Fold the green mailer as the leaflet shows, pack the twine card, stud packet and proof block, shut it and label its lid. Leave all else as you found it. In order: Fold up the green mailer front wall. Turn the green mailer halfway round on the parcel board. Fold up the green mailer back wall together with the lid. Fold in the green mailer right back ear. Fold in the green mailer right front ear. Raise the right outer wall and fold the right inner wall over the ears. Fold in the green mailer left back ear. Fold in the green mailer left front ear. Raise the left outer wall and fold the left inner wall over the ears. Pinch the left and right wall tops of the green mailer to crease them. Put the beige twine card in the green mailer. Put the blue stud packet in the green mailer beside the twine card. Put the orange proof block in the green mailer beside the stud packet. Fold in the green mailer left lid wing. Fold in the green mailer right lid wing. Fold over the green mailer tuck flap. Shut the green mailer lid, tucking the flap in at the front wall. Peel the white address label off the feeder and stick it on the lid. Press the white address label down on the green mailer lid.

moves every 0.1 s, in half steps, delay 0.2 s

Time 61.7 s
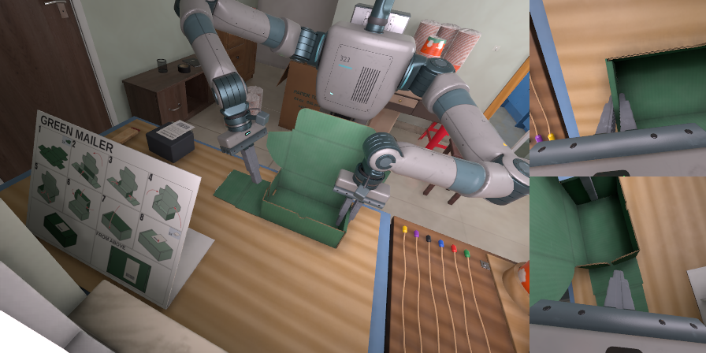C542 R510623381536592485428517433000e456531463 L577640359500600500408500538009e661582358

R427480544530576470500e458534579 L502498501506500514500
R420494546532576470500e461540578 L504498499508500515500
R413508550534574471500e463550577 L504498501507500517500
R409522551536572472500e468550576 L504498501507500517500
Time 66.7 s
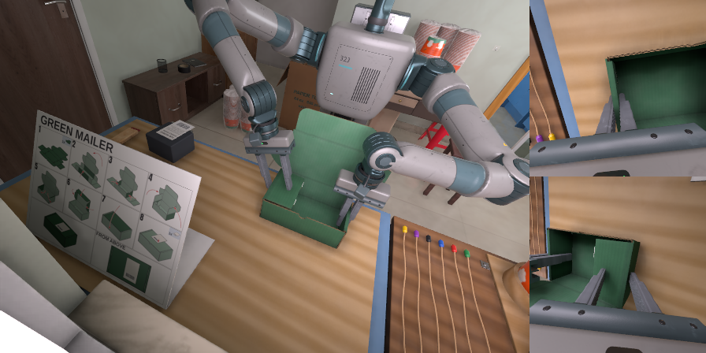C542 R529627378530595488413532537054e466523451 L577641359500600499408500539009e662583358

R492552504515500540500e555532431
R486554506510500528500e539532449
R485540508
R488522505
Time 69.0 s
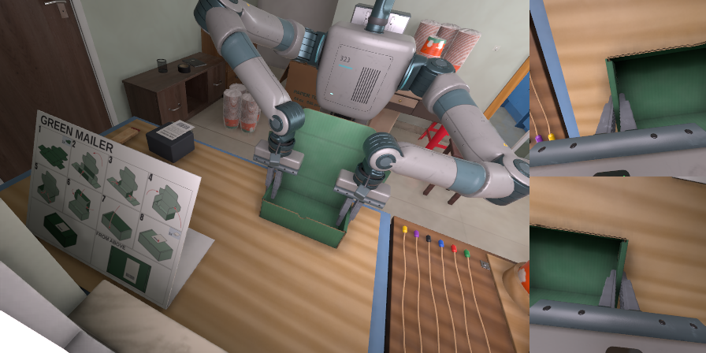C542 R524638380500600500408500539008e475530438 L577640359500600499408500539009e662583358

R497552503
R497562503
R497562503
R496556505
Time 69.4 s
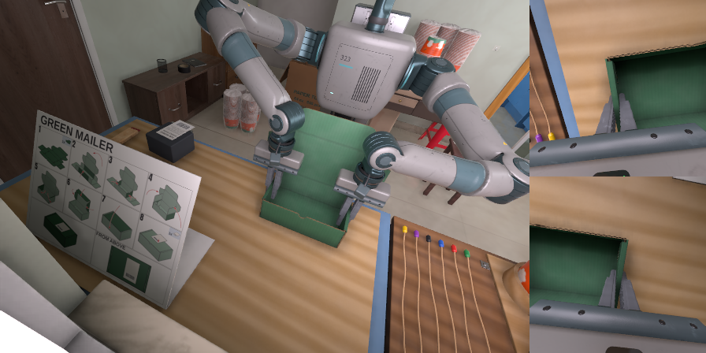C542 R524638380500600499408500538009e475531437 L577640359500600499408500538009e661583358

R499540504
R501522504
R503510503
R506498502
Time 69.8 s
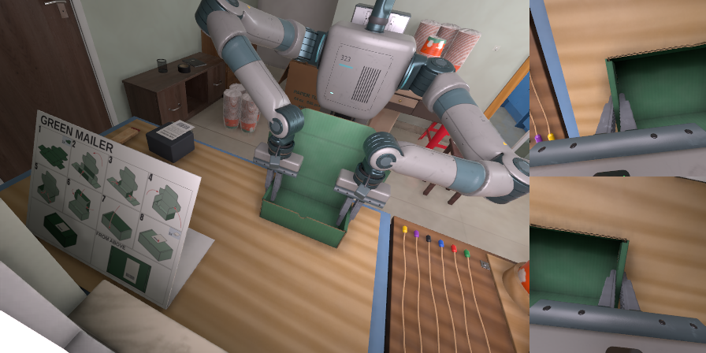C542 R524640380500600499408500538009e475532437 L577641359499600499408500538009e661583358

R506496502
hold
hold
hold
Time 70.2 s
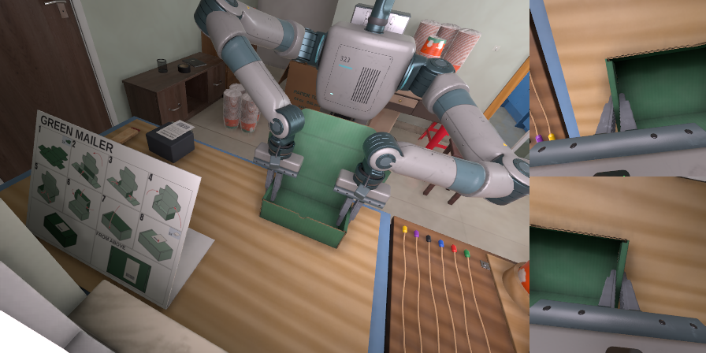C542 R524640379500600499408500539008e476531437 L577640359500600499408500539009e662583358

R506474502500500500525 L501476503500500500525
R506450502 L502452501
R502428501e502462513 L503428499
R501420504e502458515 L503418499e495440488
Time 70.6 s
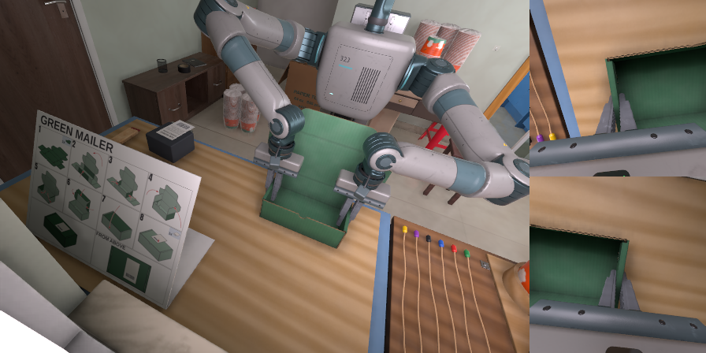C542 R524639380500600500408500539020e476531437 L577640359500600500408500539020e661582358

R501416503e503456518 L499414496e495422488
R501418503e503460518 L497416495e494426492
R502438501 L497438497
L500464500
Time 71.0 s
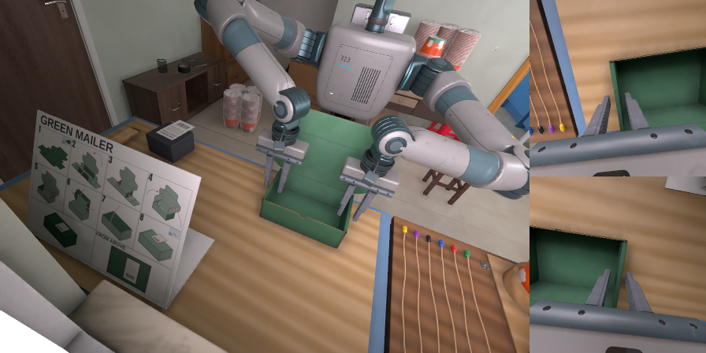C542 R524627380500600500408500539033e476524440 L577628358500600500408500539034e661573357

hold
hold
hold
hold
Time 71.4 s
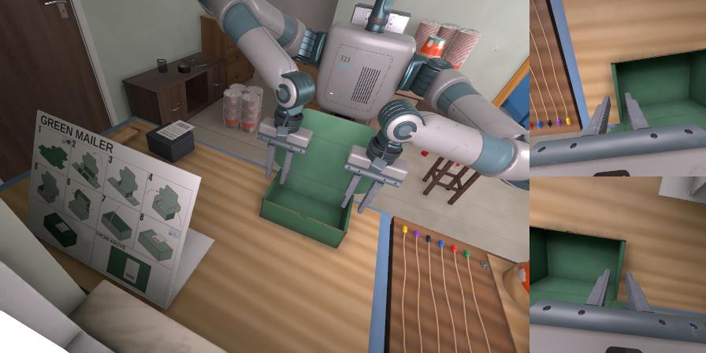C542 R525620379500600500408500539033e476520442 L577620358500600500408500539034e661567356

hold
hold
R499500504
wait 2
R499500502
hold
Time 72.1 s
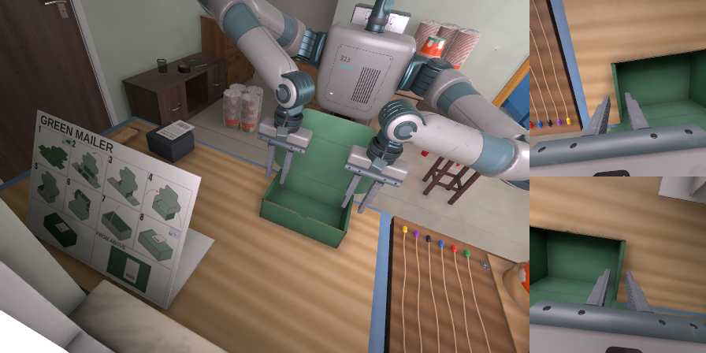C542 R524620380500600500408500539033e476520442 L577620358500600500408500539034e661567356

hold
R499500504500500500466 L499510502500500500466
L499520504
R499502504 L499530504
R501504504 L499532504
R501510503 L499534502
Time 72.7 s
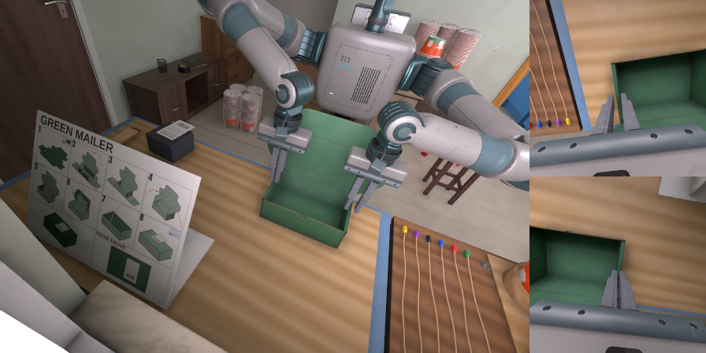C542 R524620380500600500408500539000e476520442 L577622358500600500408500539001e661568356

R501516503 L501538503
R500526500 L501540503
R499534497 L501536503
R499536497 L501516503
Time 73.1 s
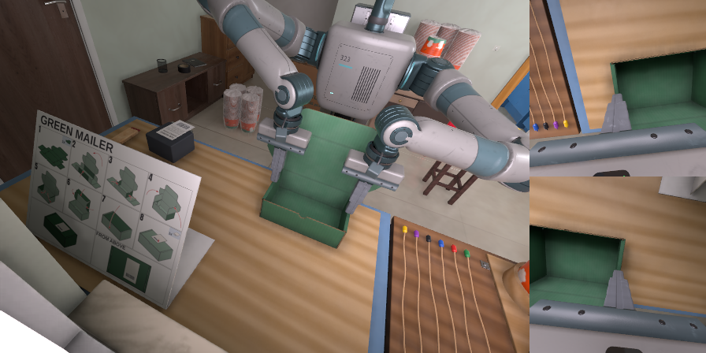C542 R524621380500600500408500539000e476521442 L577624358500600499408500539000e661569356

R499536497 L501492503
R498538499 L501466503
R496534499 L501442503e497452497
R496516499 L500442500e499454497
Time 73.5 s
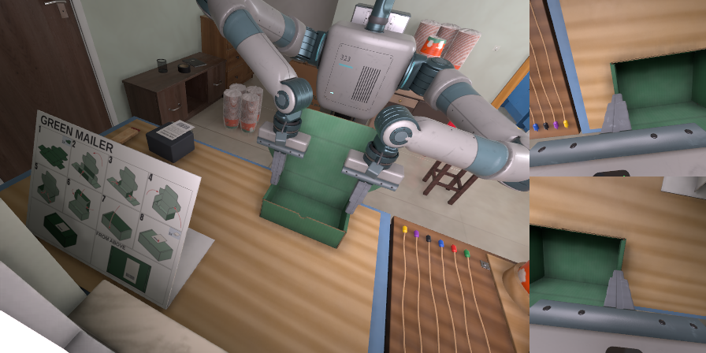C542 R525624380500600500408500539000e476522441 L577624358500600499408500539000e660569356

R496492499 L499464497e501464498
R496464499e501480511 Le500486500
R498442499e501470517
R501438503e502468513
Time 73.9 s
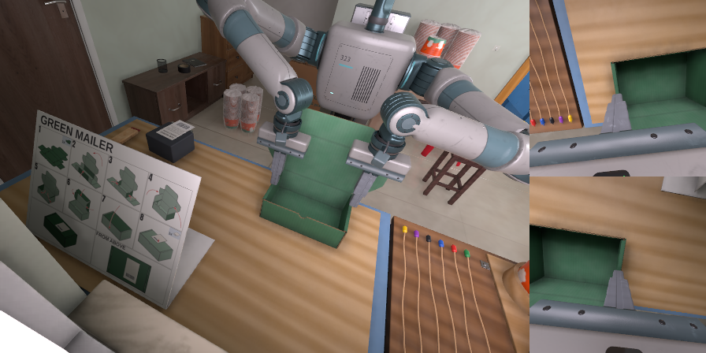C542 R525624380500600501408500539000e476522441 L577616358500600500408500539000e660563356

hold
hold
hold
hold
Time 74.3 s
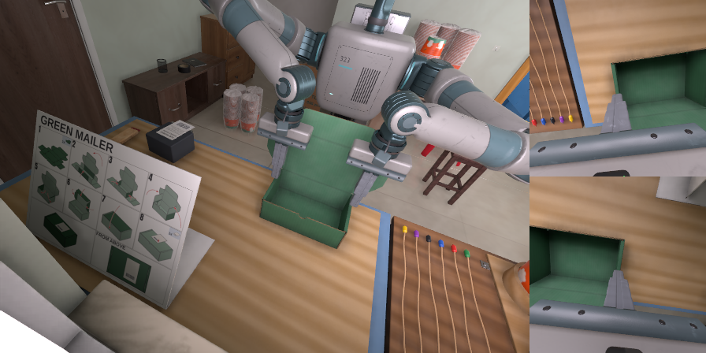C542 R524616380500600500408500539000e476518443 L577616358500600500408500539000e660562356

hold
hold
hold
hold
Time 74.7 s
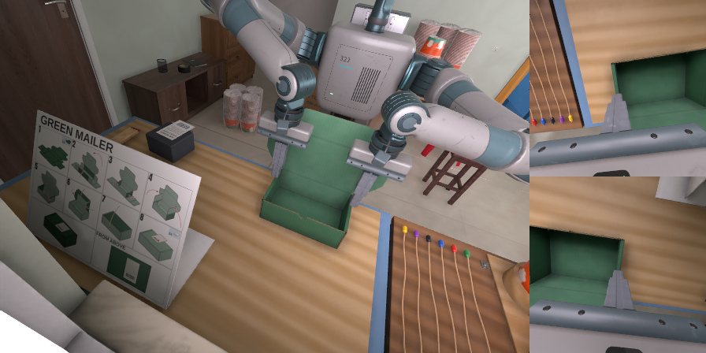C542 R524616380500600500408500539000e476518443 L577616358500600500408500539000e660562356

L499498502
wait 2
R448496513501502498540 L543488476503516505500
R396496524503504499540 L586480447503534511500
R352494537503506497540 L625474430503548516500
